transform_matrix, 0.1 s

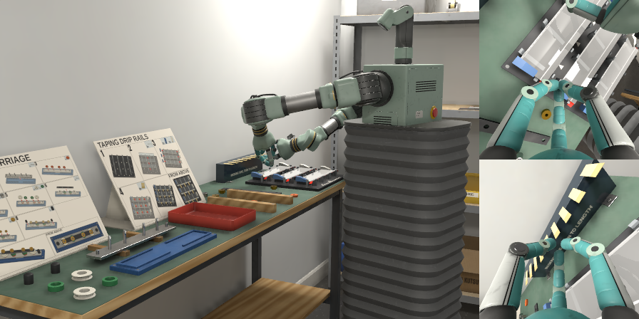R 696 -12 80, 91 24 -34, -33 -9 -94, 11, tips 0 -14 145, 11 6 145, -12 7 145. L 549 116 82, 9 -49 -87, -7 -87 48, 0, tips 0 6 148, 6 -4 148, -7 -4 147. Base. Camera -1116 2051 505, 68 -72 -16, -73 -69 0
right matrix: 0.257 -0.332 0.907 0.696 -0.966 -0.088 0.242 -0.012 -0.001 -0.939 -0.344 0.080; gripper: 0.011; thumb: 0.000 -0.014 0.145; index: 0.011 0.006 0.145; middle: -0.012 0.007 0.145
left matrix: 0.994 -0.066 0.092 0.549 -0.013 -0.874 -0.485 0.116 0.113 0.481 -0.870 0.082; gripper: 0.000; thumb: 0.000 0.006 0.148; index: 0.006 -0.004 0.148; middle: -0.007 -0.004 0.147
base: 0.000 0.000 0.000

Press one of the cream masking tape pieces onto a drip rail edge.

right matrix: 0.258 -0.332 0.907 0.707 -0.966 -0.088 0.242 -0.010 0.000 -0.939 -0.344 0.075; gripper: 0.004; thumb: 0.000 -0.010 0.144; index: 0.006 0.003 0.143; middle: -0.007 0.004 0.143
left matrix: 0.989 -0.028 0.147 0.585 0.061 -0.821 -0.567 0.077 0.137 0.570 -0.810 0.073; thumb: 0.000 0.001 0.145; index: 0.000 0.000 0.144; middle: 0.000 0.000 0.144
